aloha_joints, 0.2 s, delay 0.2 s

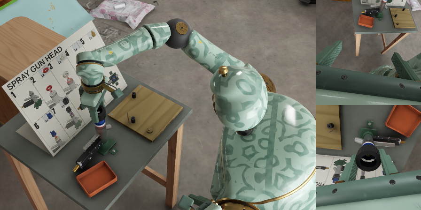R joints 139 11 -112 69 -90 106 -163, 603 -64 182, 0 1 -100, -1 100 1, 46. L joints 77 79 31 142 -88 127 -4, 276 272 317, 61 -45 -65, -59 -80 -1, 110. Torso joints 158. Base. Camera 213 651 1125, 17 -64 -75, -96 -27 1
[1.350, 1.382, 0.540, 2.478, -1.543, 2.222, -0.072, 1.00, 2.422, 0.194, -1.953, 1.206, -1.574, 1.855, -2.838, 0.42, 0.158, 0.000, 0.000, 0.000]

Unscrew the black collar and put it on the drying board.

[1.352, 1.384, 0.538, 2.478, -1.539, 2.218, -0.069, 1.00, 2.503, 0.292, -1.949, 1.324, -1.566, 1.902, -2.697, 0.31, 0.158, 0.000, 0.000, 0.000]
